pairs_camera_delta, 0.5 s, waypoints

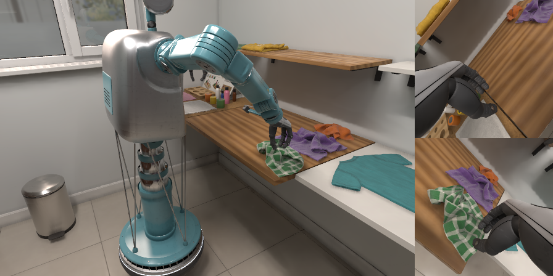R 266 28 977, 2 91 42, 84 -24 49, 23, tips 15 29 123, 21 66 125, 4 68 125. L -56 -341 1498, -1 92 39, -97 9 -24, 35, tips 15 -22 125, 21 -72 125, 4 -72 126. Base. Camera 1328, -2 -91 -41

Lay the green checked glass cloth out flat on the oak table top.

R: position x=+9 y=+84 z=+15 rotation rx=-0.2 ry=+3.3 rz=+1.1 grip=+7 thumb thumb_x=+0 thumb_y=-5 thumb_z=+1 index index_x=+0 index_y=+3 index_z=+1 middle middle_x=+0 middle_y=+1 middle_z=+1 | L: position x=+0 y=+0 z=+0 grip=+1 thumb thumb_x=+0 thumb_y=+0 thumb_z=+0 index index_x=+0 index_y=+0 index_z=+0 middle middle_x=+0 middle_y=+0 middle_z=+0 | base forward=+0 left=+0 turn_left=+0.0
